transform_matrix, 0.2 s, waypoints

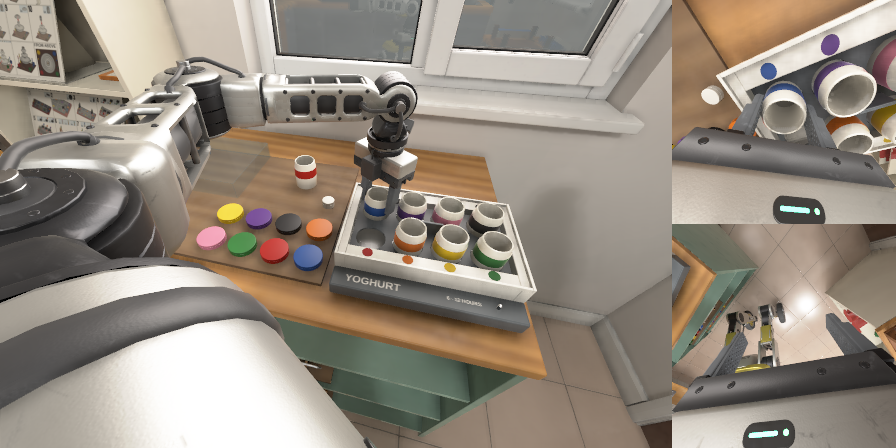R 310 -290 285, 0 0 -100, 0 -100 0, 110. L 459 303 82, 0 0 -100, -5 -100 0, 55. Base. Head 46 45. Camera 97 58 445, 49 50 -71, 72 -70 0
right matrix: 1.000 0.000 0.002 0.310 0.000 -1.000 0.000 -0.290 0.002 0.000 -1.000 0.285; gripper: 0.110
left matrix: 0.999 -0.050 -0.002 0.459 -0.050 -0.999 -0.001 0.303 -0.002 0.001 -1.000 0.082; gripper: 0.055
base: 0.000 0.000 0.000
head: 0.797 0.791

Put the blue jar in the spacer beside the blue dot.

right matrix: 1.000 0.000 0.001 0.310 0.000 -1.000 0.000 -0.289 0.001 0.000 -1.000 0.285
left matrix: 0.999 -0.050 -0.003 0.459 -0.050 -0.999 -0.001 0.303 -0.003 0.001 -1.000 0.082; gripper: 0.070
